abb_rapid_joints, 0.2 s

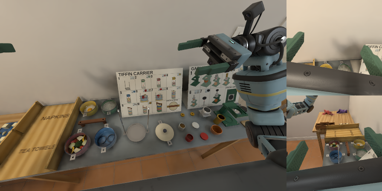R joints 70 40 -6 111 -56 79 -39, 430 -179 454, -2 99 -12, 99 4 17, 110. L joints 66 72 0 130 -113 71 30, 492 362 486, 93 -20 -30, -22 -98 -3, 110. Torso joints 437. Base. Head -7 45. Camera 178 -10 570, 70 -9 -71, -13 -99 0
T_ROB_R: MoveAbsJ [69.6,39.7,-5.9,111.3,-56.2,78.7,-39.4], vmax, fine, tool0;
T_ROB_R: g_MoveTo 110.0;
T_ROB_L: MoveAbsJ [66.2,71.8,-0.3,129.7,-112.8,71.3,30.2], vmax, fine, tool0;
T_ROB_L: g_MoveTo 110.0;
Set_torso [436.6];
Set_base [0.0,0.0,0.0];
Set_head [-7.3,44.9];

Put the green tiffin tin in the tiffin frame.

T_ROB_R: MoveAbsJ [69.8,39.7,-5.9,111.3,-56.2,78.7,-39.3], vmax, fine, tool0;
T_ROB_L: MoveAbsJ [67.1,67.9,-9.9,125.9,-119.0,69.4,33.0], vmax, fine, tool0;
Set_torso [435.8];
Set_base [0.0,-0.2,0.0];
